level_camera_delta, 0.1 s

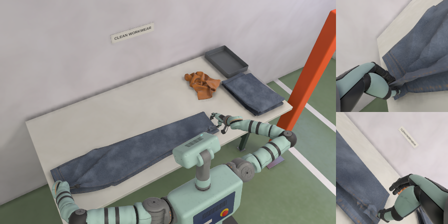R 332 1442 1196, -18 95 26, -54 -31 78, 48, tips 13 9 105, 18 70 105, 4 69 105. L -531 1522 759, 0 100 0, 63 0 -77, 3, tips 14 -31 105, 17 -47 106, 3 -47 105. Base. Camera 1554, 2 75 66, 100 -3 0

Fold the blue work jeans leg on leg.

R500500500500500500499t500500500i500500500m500500500 L496500496500506500497t500498499i500502499m500500500 B500500500
